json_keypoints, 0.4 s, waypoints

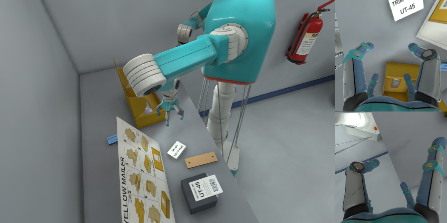R 297 -97 137, 14 -8 -99, 85 -50 16, 69, tips 0 -42 123, 94 0 110, 0 41 123, -93 0 111. L 232 327 126, 4 1 -100, -7 100 1, 96, tips 0 55 123, 55 0 124, 0 -54 124, -54 0 124. Base. Camera 7 929 891, 24 -61 -75, -95 -30 -6
{"right": {"points": [280.0, -87.0, 255.8, 258.8, -74.6, 130.1, 334.9, -119.2, 144.7], "thumb": [0.0, -41.5, 122.8], "index": [94.5, 0.0, 110.1], "middle": [0.0, 41.3, 123.3], "ring": [-93.2, 0.0, 111.2]}, "left": {"points": [227.8, 325.2, 245.5, 228.2, 384.4, 126.2, 236.0, 269.0, 125.1], "thumb": [0.0, 54.9, 123.1], "index": [54.8, 0.0, 123.6], "middle": [0.0, -54.2, 123.5], "ring": [-54.5, 0.0, 123.6]}, "base": [0.0, 0.0, 0.000]}

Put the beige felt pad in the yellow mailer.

{"right": {"points": [281.1, -88.9, 255.3, 259.9, -76.5, 129.6, 335.9, -121.0, 144.0], "thumb": [0.0, -41.8, 122.8], "index": [96.6, 0.0, 108.1], "middle": [0.0, 41.1, 122.7], "ring": [-96.5, 0.0, 108.0]}, "left": {"points": [160.9, 392.1, 212.8, 130.1, 441.8, 92.7, 196.2, 344.8, 92.9], "thumb": [0.0, 56.0, 123.0], "index": [55.9, 0.0, 123.5], "middle": [0.0, -55.3, 123.4], "ring": [-56.0, 0.0, 123.4]}, "base": [0.6, 0.0, 0.000]}
